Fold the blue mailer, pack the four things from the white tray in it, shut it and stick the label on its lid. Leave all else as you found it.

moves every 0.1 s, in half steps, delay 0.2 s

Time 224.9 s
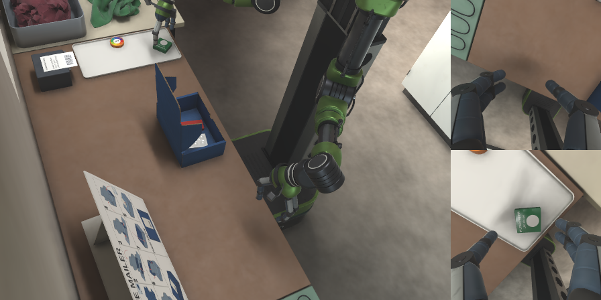C555 R478789585496600502541500591096t500443646i512556647m488556647e569723573 L567763388487598487429500571066t500542646i512459647m488459647e612723464

hold
hold
hold
hold
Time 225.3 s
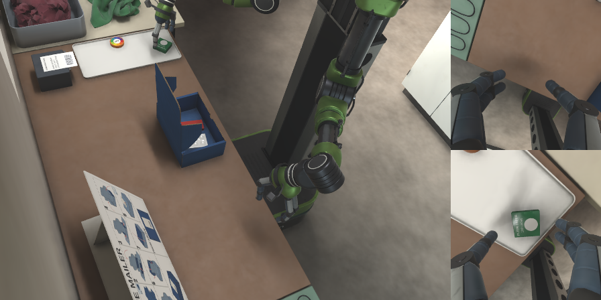C555 R478791586496600503541499591096t500443646i512556647m488556647e569723573 L567764388487598487429500571066t500542646i512459647m488459647e612723464

hold
R500498500
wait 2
R495522502500502500500t500504500i500496500m500495500
R491546504
R491560504t500504500i500496500m500495500
R495558504t500504500i500496500m500495500
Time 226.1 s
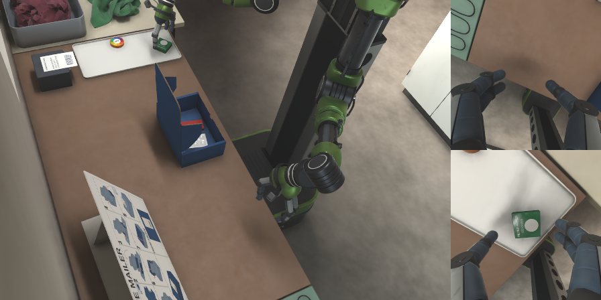C555 R477793586496600503542499591092t500445646i512554647m488554647e568723573 L567764388487598487429500571066t500542646i512459647m488459647e612723464

R499542503t500504500i500496500m500495500
R501526502t500504500i500496500m500495500
Rt500504500i500495500m500495500
Rt500505500i500495500m500495500
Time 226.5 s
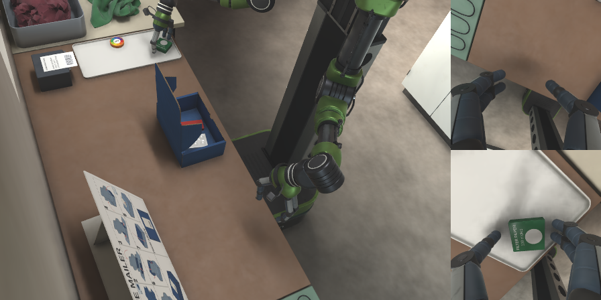C555 R476801586496600503542499591082t500450646i512549647m488548647e565723574 L567764388487598487429500571066t500542646i512459647m488459647e612723464

Rt500505500i500495500m500495500
Rt500505500i500495500m500495500
Rt500505500i500495500m500495500
Rt500505500i500495500m500495500
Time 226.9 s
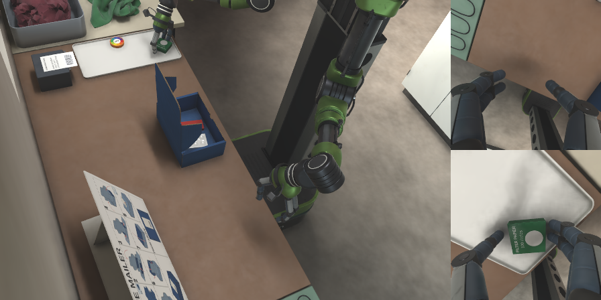C555 R476802586496600503542499591071t500455646i512544647m488542647e565723575 L567764388487598487429500571066t500542646i512459647m488459647e612723464

Rt500505500i500495500m500495500
Rt500505500i500495500m500495500
Rt500505500i500495500m500495500
Rt500505500i500495500m500495500
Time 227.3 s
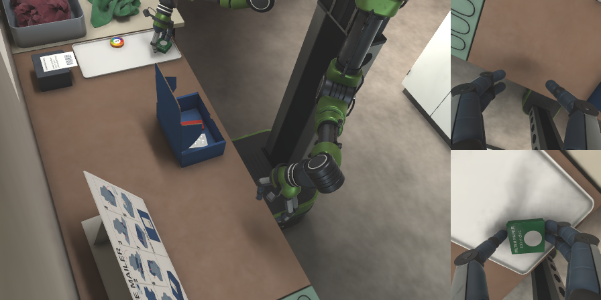C555 R476802586496600503542499591059t500462646i512538647m488536647e565723575 L567764388487598487429500571066t500542646i512459647m488459647e612723464

R503496501t500500499i500495500m500500499
R503492501t500503499i500498499m500498499
R503482501t500509498i500495499m500494499
R501468502t500514498i500492499m500490499
R501448502t500514498i500490499m500489499
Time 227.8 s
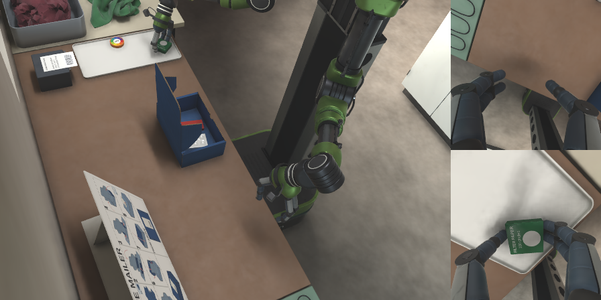C555 R476802586496600503542499591056t500462645i512535647m488535646e565723574 L567764388487598487429500571066t500542646i512459647m488459647e612723464

R500428500i500489498
R502410499m500488498
R502404499
R503428501t500513498
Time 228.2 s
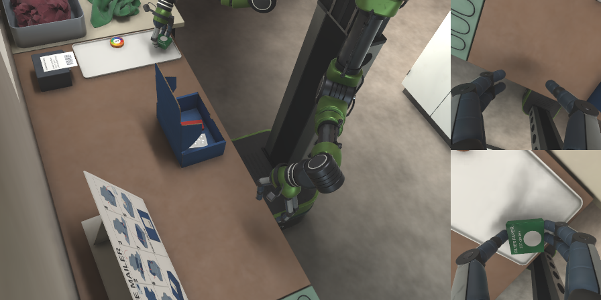C555 R476795586496600503542499591053t500465645i512535647m488535647e567723574 L567764388487598487429500571066t500542646i512459647m488459647e612723464

hold
hold
R501496502
hold
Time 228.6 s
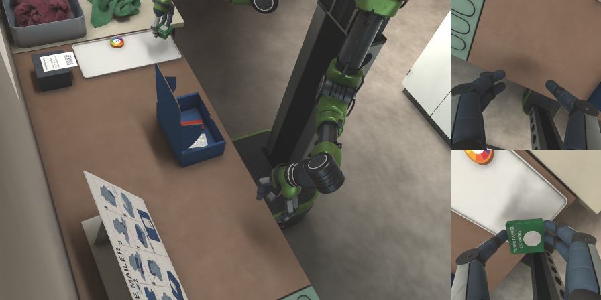C555 R476783586496600503542499591053t500464645i512535647m488534647e568723573 L567764388487598487429500571066t500542646i512459647m488459647e612723464

hold
R501498469500496500500
R502496433502492499500
R506496394503486501500
R513494369503482501500
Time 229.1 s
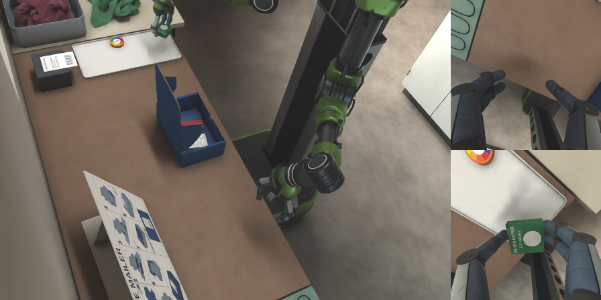C555 R476782586496600503542499591053t500464645i512535647m488534647e568723573 L567764388487598487429500571066t500542646i512459647m488459647e612723464

R524492350503478503500
R537490340501476502500
R550488336500476504500
R561488340497476503500
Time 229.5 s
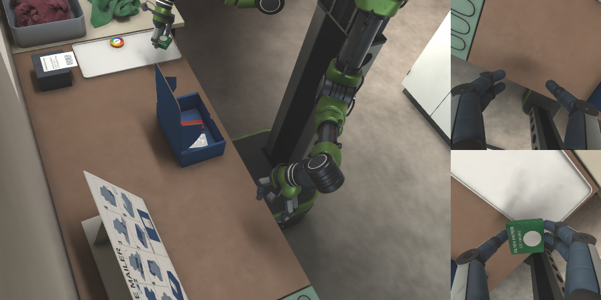C555 R477782566495600505533496594053t500464645i512535647m488534647e572723573 L567764388487598487429500571066t500542646i512459647m488459647e612723464

R574488345497476503500
R583486350495474504500
R597484357494474505500
R605482364493474503500
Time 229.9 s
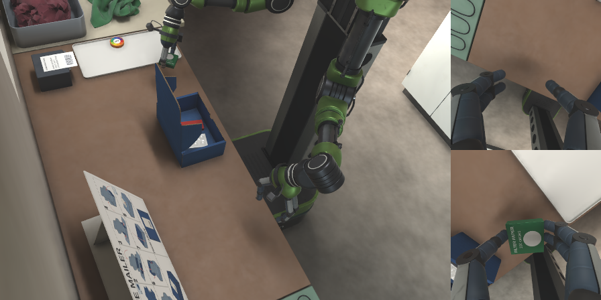C555 R486780540493600506520496598053t500464645i512535647m488534647e577723575 L567764388487598487429500571066t500542646i512459647m488459647e612723464

R600482367494474501500
R583482363497476497500
R568480355498476496500
R559478345499476494500
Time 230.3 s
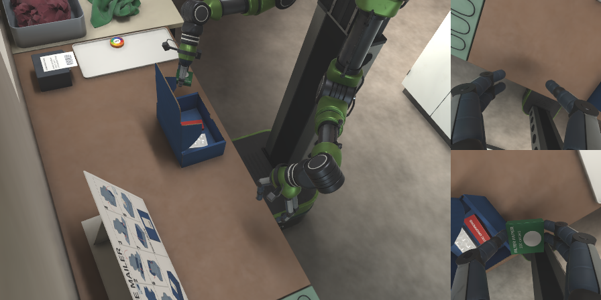C555 R503777514490599502504498600053t500464645i512535647m488534647e579722581 L567764388487598487429500571066t500542646i512459647m488459647e612723464

R554482339499474494500
R548490340499472494500
R534506357499472494500
R516520385498476495500
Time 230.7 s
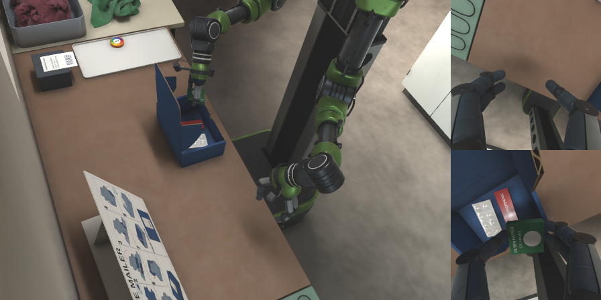C555 R511775493492600502492498600053t500464645i512535647m488534647e570723576 L567764388487598487429500571066t500542646i512459647m488459647e612723464

R498530424498484496500
R488534459
R488542483
R492554497
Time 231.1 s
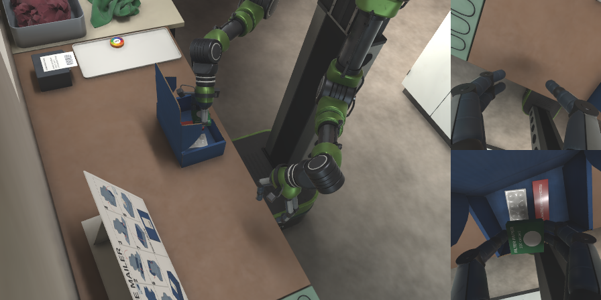C555 R515777472494600501479498598053t500464645i512535647m488534647e561722562 L567764388487598487429500571066t500542646i512459647m488459647e612723464

R498578501
R499596503
R501588502
R501566502
